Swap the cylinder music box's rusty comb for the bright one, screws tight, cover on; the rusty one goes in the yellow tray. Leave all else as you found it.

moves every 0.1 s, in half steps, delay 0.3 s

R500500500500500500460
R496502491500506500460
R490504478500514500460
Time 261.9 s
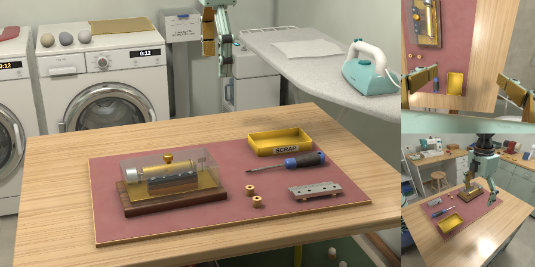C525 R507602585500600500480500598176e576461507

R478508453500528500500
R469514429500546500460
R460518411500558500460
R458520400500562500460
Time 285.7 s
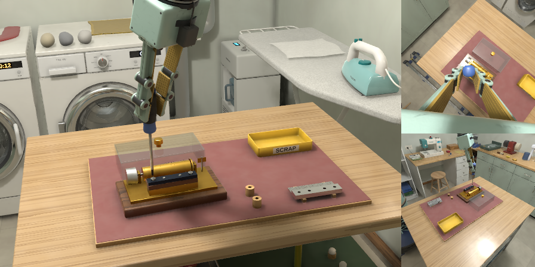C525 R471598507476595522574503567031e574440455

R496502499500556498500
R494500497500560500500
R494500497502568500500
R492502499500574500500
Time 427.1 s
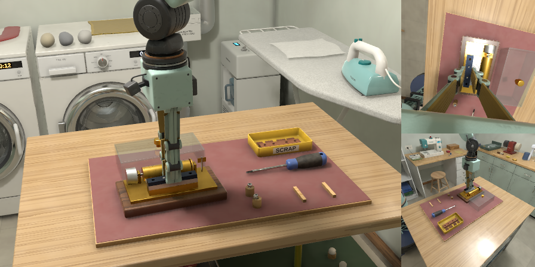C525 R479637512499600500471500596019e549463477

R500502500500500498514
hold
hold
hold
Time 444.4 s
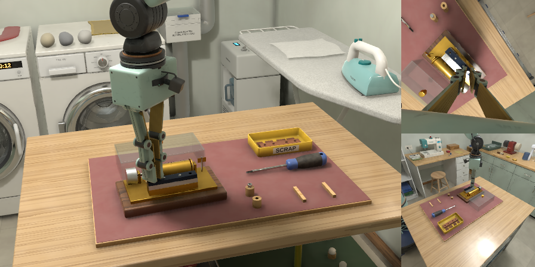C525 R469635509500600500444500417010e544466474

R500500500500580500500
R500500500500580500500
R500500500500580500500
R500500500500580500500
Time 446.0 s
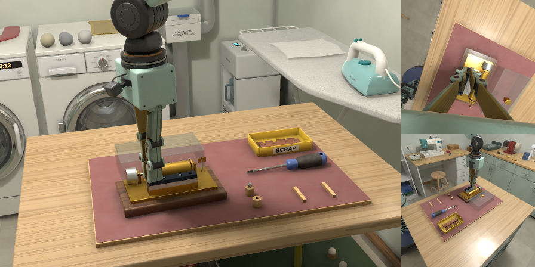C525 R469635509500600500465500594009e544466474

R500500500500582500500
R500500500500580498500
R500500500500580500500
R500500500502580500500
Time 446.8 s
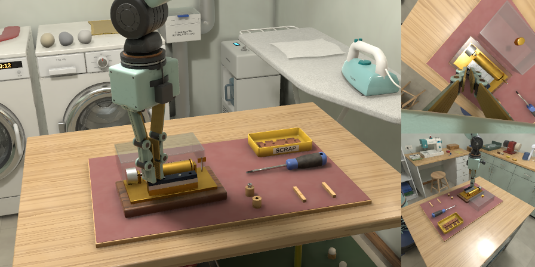C525 R469635509500600501575499566009e544466474

R500500500500580500500
R500500500500580502500
R500500500500580500500
R500500500500580500500
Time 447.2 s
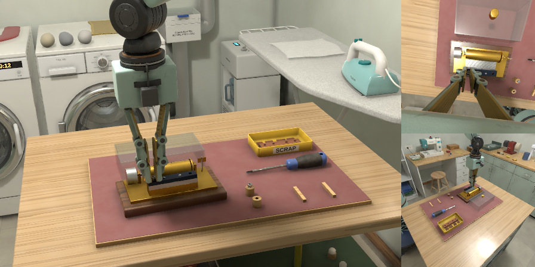C525 R469635509501600500600499503009e544466474

R500500500500580500500
R500500500500580500500
R500500500500580500500
R500500500500580500500
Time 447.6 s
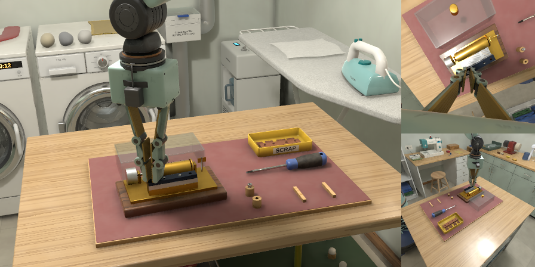C525 R469635509500600500588500452009e544466474

R500500500500582500500
R500500500500582500500
R500500500502580500500
R500500500502580500500
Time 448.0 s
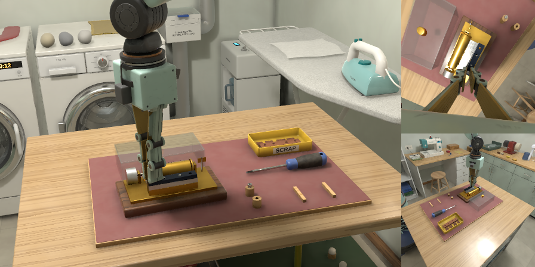C525 R469635509501600500537499407009e544467474

R500500500500574500500
R500500500498544500500
R500500500500514500500
hold
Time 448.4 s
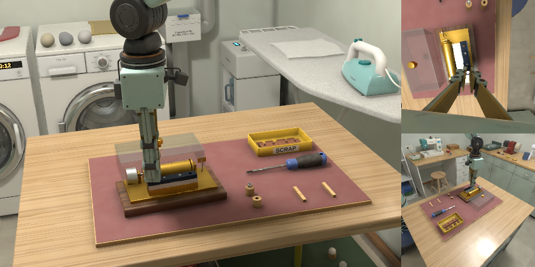C525 R469635509500600500485501401009e544466474

hold
R500500500500500500510
R500500500500500500508
hold
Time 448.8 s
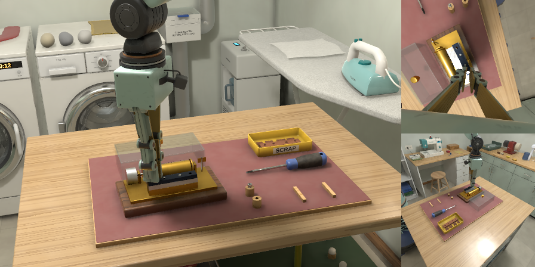C525 R469635509500600500473500404009e544466474

hold
R500498500500494500500
R500498500500472500500
R500500500498448500500
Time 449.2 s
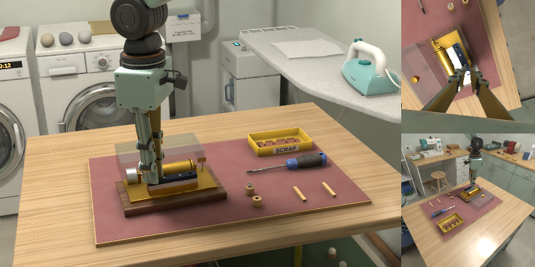C525 R469635509500600500473500404018e544466474

R500500500498430500500
R500500500500422500500
R500500498500420500500
R500500500500420500500
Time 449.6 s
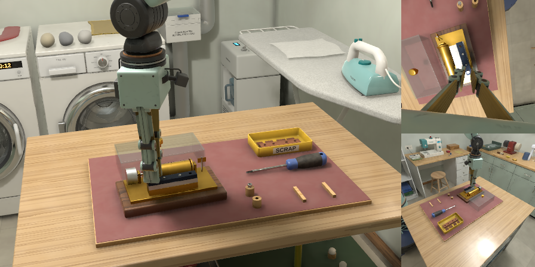C525 R469635509500600500500500400018e544466474

R500500500500420500500
R500498500500420500500
R500500500500422500500
R500502500500422500500
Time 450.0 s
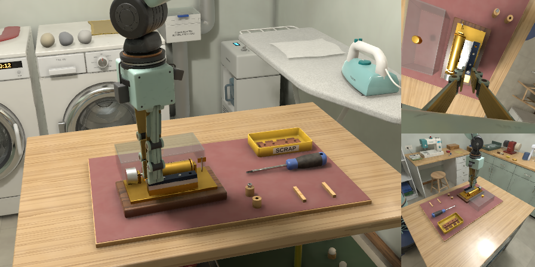C525 R469635509500600500557500418018e544466474

R500500500500420500500
R500500502500420500500
R500500500498420500500
R500500500500420500500
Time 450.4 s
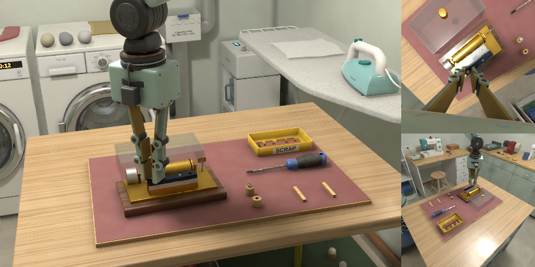C525 R469635508500600500596500471018e544466474

R500502500500420500500
R500500498500420500500
R500500500500420500500
R500500500500420500500
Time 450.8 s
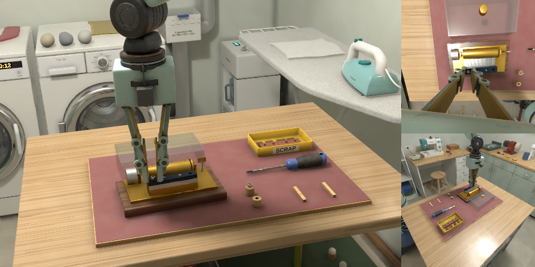C525 R469635509500600500597500524018e544466474

R500500500500420500500
R500500500500422500500
R500500500500422500500
R500500502500420500500
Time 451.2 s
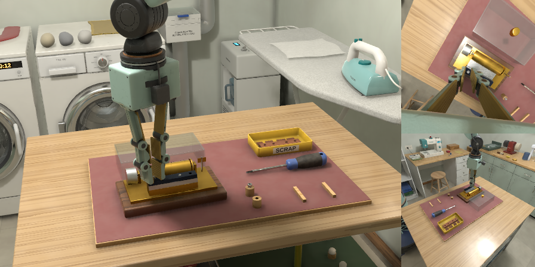C525 R469635509500600500566500575018e544466474

R500500500500420500500
R500500500500420500500
R500500500500420500500
R500500500500420500500
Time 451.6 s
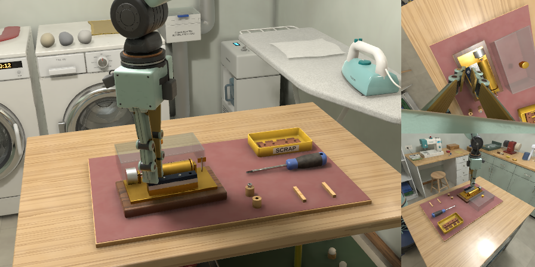C525 R469635509500600500513500599018e544466474

R500500500500420500500
R500500500500420500500
R500500500500420500500
R500500500500422500500
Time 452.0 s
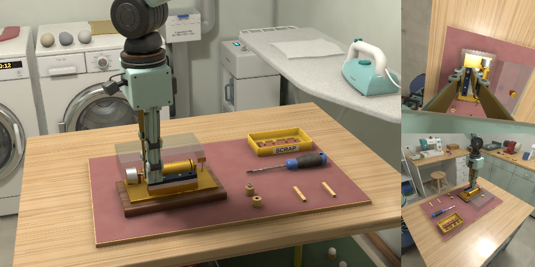C525 R469635509500600500454500589018e544466474

R500500500500422500500
R500500500500420500500
R500502502500420500500
R500500500500420500500
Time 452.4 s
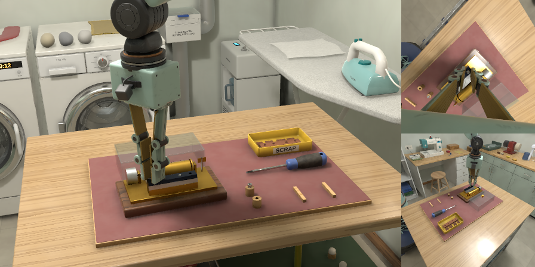C525 R469635508500600500412500548018e544466474

R500500500500420500500
R500500500500420500500
R500500500500420500500
R500500500500422500500
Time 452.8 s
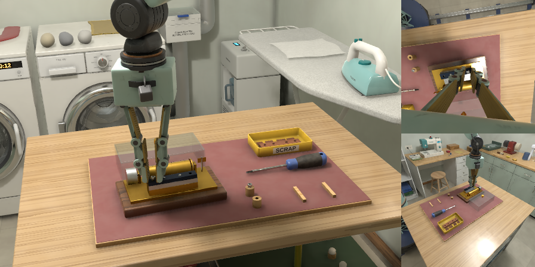C525 R469635509500600500401500489018e544466474

R500500500500426500500
R498500500500434500482
R500500500500456500500
R500500500500482500500
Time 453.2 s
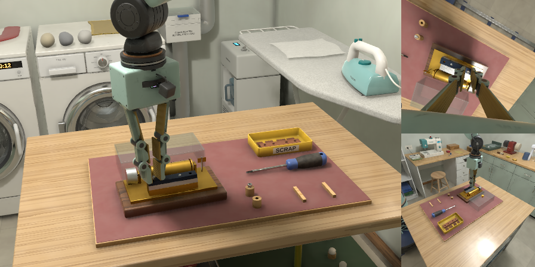C525 R469635509500600500424500435018e544466474

hold
hold
hold
hold
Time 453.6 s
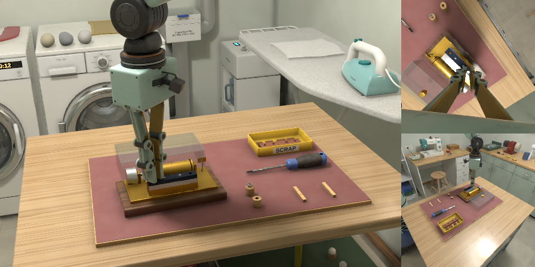C525 R469635509500600500444500417010e544466474

R500500500500524500500
R500500500500558500500
R500500500500576500500
R500500500500580500500
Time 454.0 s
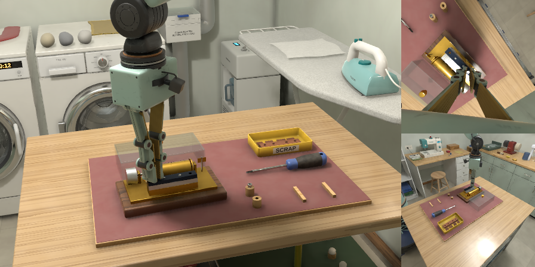C525 R469635509500600500438500421009e544466474

R500500500500580500500
R500500500500580500500
R500500500500580500500
R500500500500582500500
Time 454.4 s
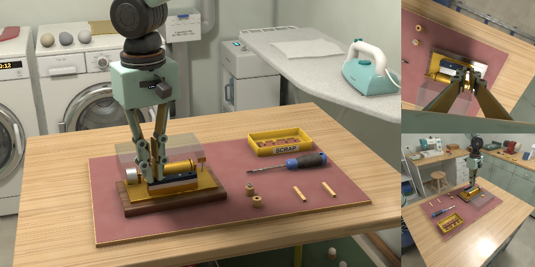C525 R469635509500600500405500469009e544466474

R500500500500582500500
R500500500500580500500
R500500500500580500500
R500500500500580500500
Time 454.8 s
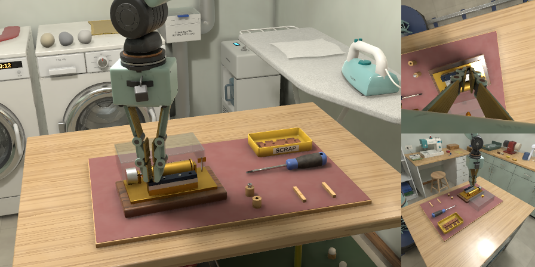C525 R469635509500600500404500529009e544466474

R500500500500580500500
R500500500500580500500
R500500500500580500500
R500500500500580500500
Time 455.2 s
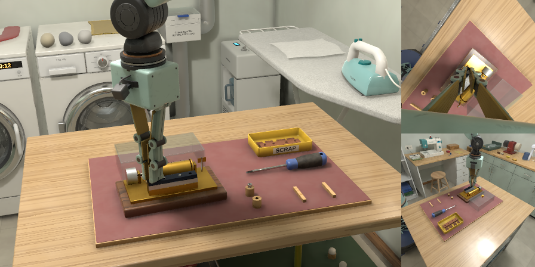C525 R469635509500600500438500579009e544466474

R500500500500582500500
R500500500500582500500
R500500500500580500500
R500500500500580500500
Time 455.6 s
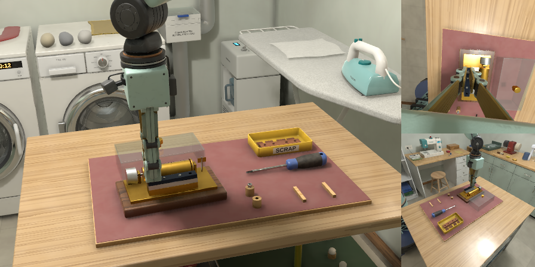C525 R469635509500600500495500600009e544466474

R500500500500580500500
R500500500500580500500
R500500500500580500500
R500500500500580500500
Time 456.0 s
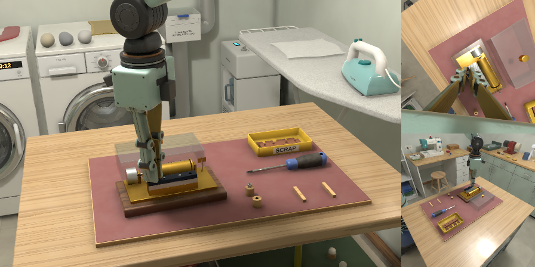C525 R469635509500600500553500585009e544466474

R500500500500580500500
R500500500500580500500
R500500498500580500500
R500500498500582500500
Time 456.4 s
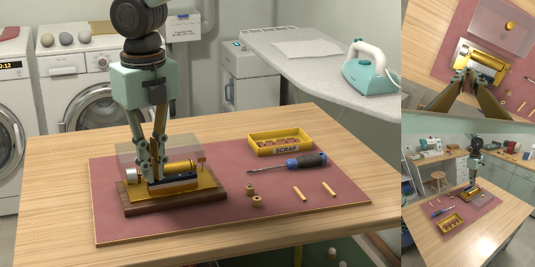C525 R469635509500600500592500540009e544467474

R500500500500582500500
R500500500500580500500
R500500500500580500500
R500500498500580500500
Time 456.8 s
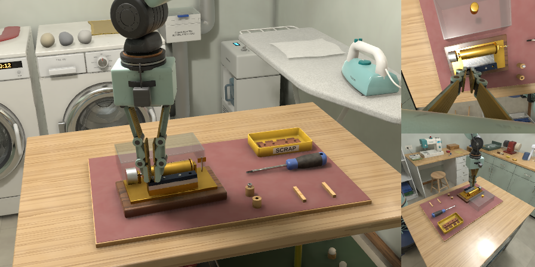C525 R469635509500600500598500480009e544466474

R500500500500580500500
R500500500500580500500
R500500500500580500500
R500500500500580500500
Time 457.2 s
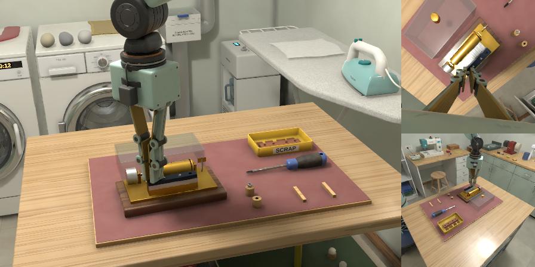C525 R469635509500600500569500428009e544466474

R500500500500580500500
R500500500500582500500
R500500500500582500500
R500500500500560500500
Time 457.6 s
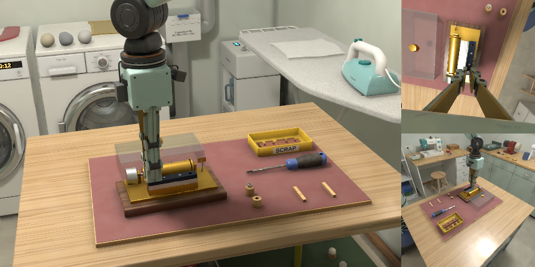C525 R469635509500600500516500401009e544466474

R500500500500526500500
hold
hold
R500500500500500500511
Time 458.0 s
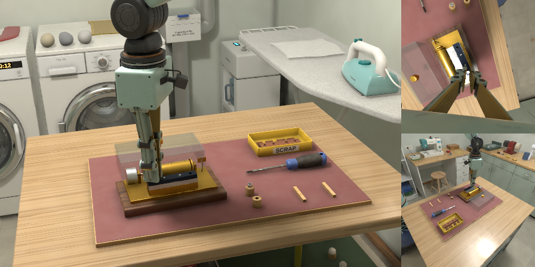C525 R469635509500600500473500404009e544466474

hold
hold
hold
R500496500
R500482500
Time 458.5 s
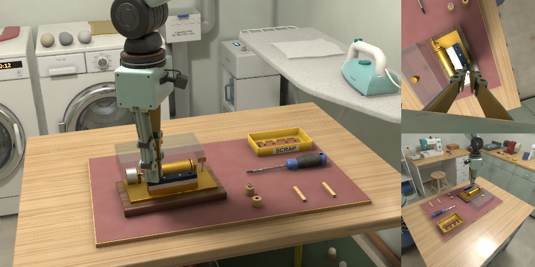C525 R469635509500600500473500404020e544466474

R502466500500496500500
R512452500500480500500
R524452502500462500500
R538470505500442500500
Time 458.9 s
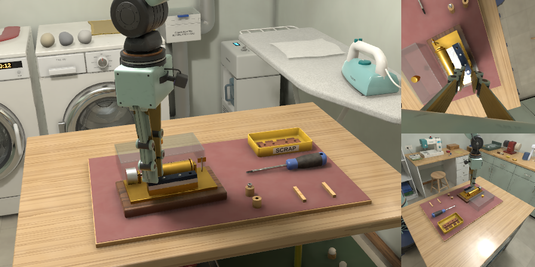C525 R469632509500600500474500403020e546464473

R546496507500428498500
R548508507500424498500
R550508507498424498500
R550508507498424498500
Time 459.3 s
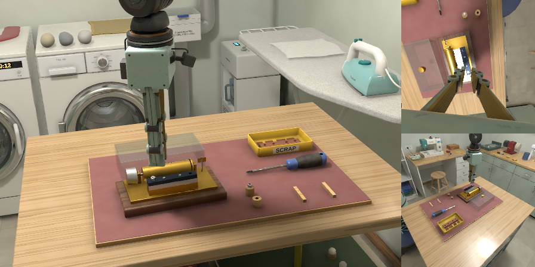C525 R475625509499600500507500400020e553458472

R548508507500424498500
R548508507500424498500
R548508507500424498500
R548508507500424498500
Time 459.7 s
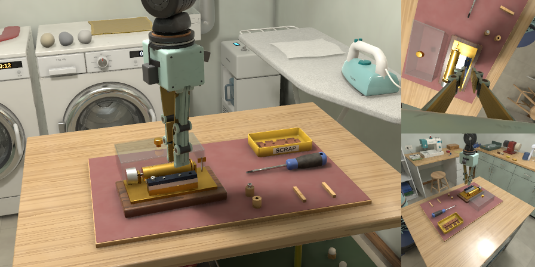C525 R486627511500600500560500420020e558455474

R548506505500424498500
R550506507500424498500
R548508507500424498500
R548508507500424498500
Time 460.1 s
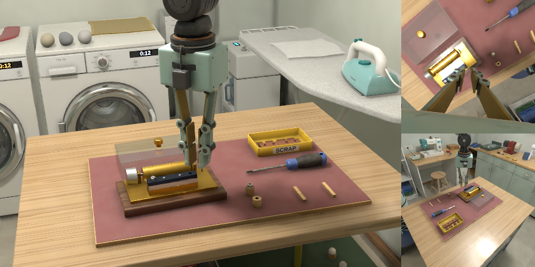C525 R498629512499600500596501472020e562453475

R548508507500424498500
R548506507500424498500
R548506507500424498500
R548508507500426498500
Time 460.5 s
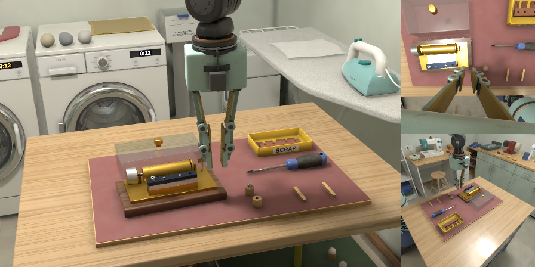C525 R507630514499600500597501522020e567450477

R548514507500428498500
R540526505500436498500
R532538504500450498500
R516542503500474498500
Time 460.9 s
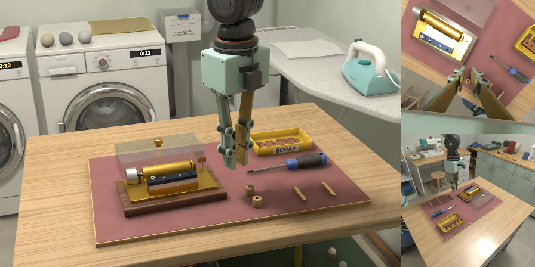C525 R517632515499600500570501571020e571449479

R504532501500492498500
R500518500
hold
hold
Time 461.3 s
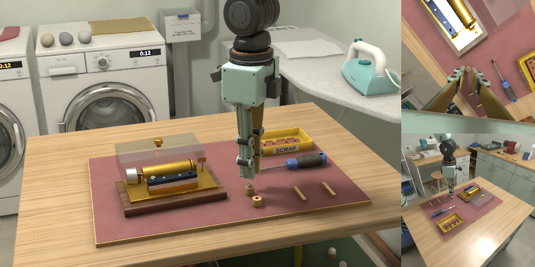C525 R522640516499600500546501589020e568452483

R498500500
hold
hold
hold
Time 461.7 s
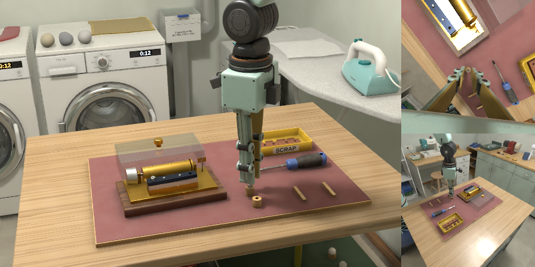C525 R522641516500600500546500589020e568453483

R500508500
R500518500500498500500
R500522502
R500516502
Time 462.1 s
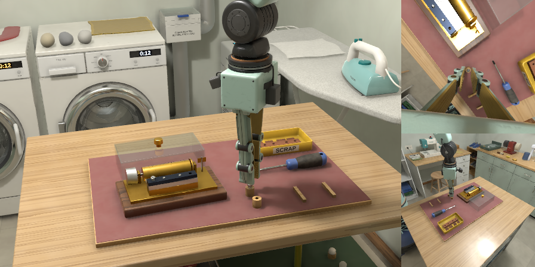C525 R522643516500600500546500589020e567453484

R500508500
hold
hold
R500500500500500500480
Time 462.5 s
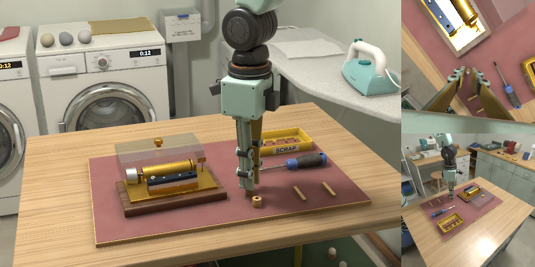C525 R522645516500600500545500589020e565455485

hold
hold
hold
hold
hold
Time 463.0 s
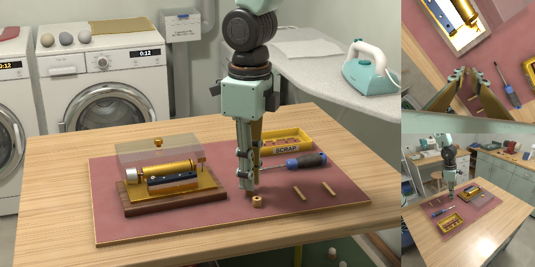C525 R522645516500600500545500589010e565455485

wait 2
R500484500
R500466500
R500448498
R498440500500498500500
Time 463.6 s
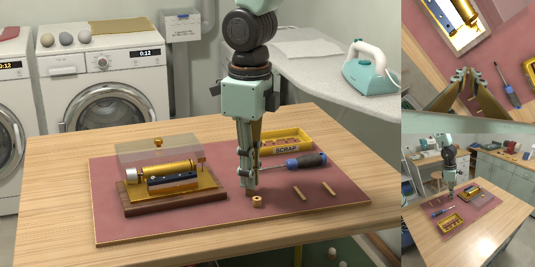C525 R522645516500600500545500589009e566455485

R496436499500486498500
R490436500500472498500
R478446500498448498500
R471456501498428500500
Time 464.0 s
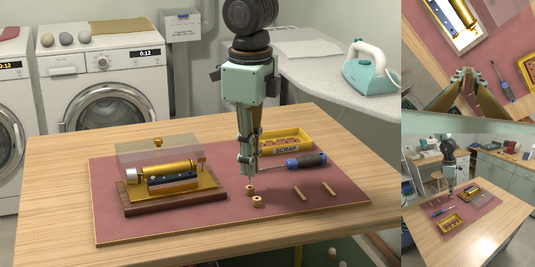C525 R522634516499600500544500590009e573447479

R465470500498416500500
R465476500500414500500
R465480500500414500500
R466480498500414502500
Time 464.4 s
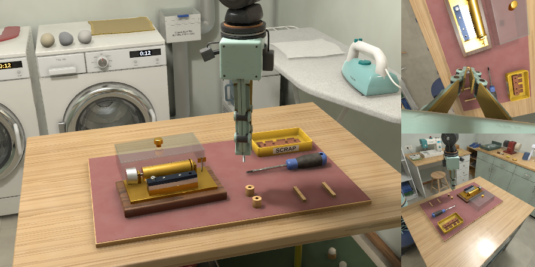C525 R516622516500600500494500600009e576444475

R468480498500416502500
R467480500500416502500
R467480500500414502500
R466480498500414500500
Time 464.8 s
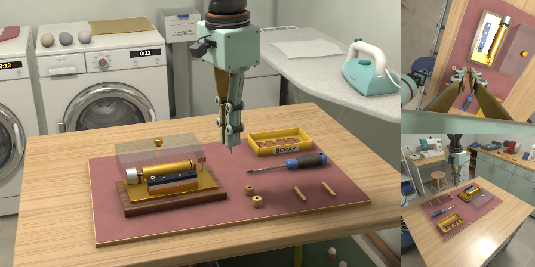C525 R510618515501600500441500581009e574445473

R466478496500416500500
R466478498500416502500
R467480500500414502500
R467484500500416502500
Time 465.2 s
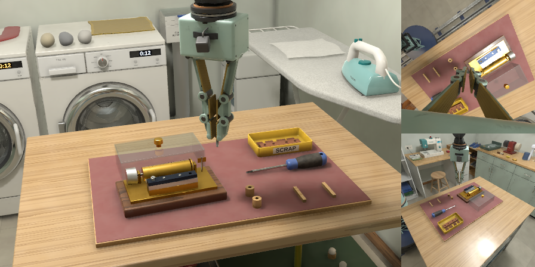C525 R503613515501600500404501529009e573445471

R468490498500416500500
R468498498500416500500
R470514498500422500500
R476540499500440502500
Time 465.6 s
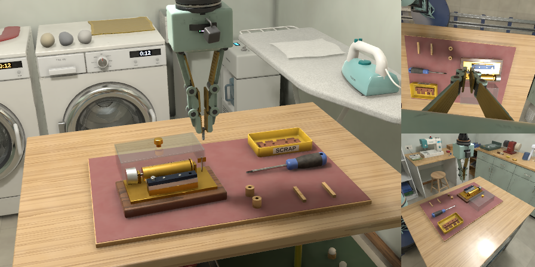C525 R496609515500600500406500467009e571446471

R486560501500462502500
R494568501500482502500
R498564500
R502554498
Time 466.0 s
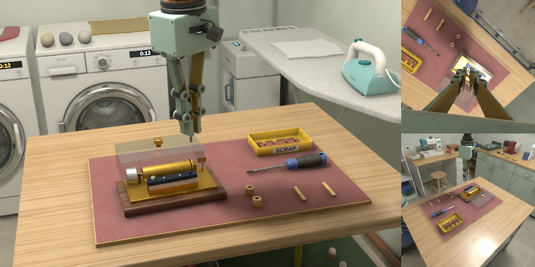C525 R490617515501600500436501423009e564451473

R502538500
R500518500
R500506500
hold
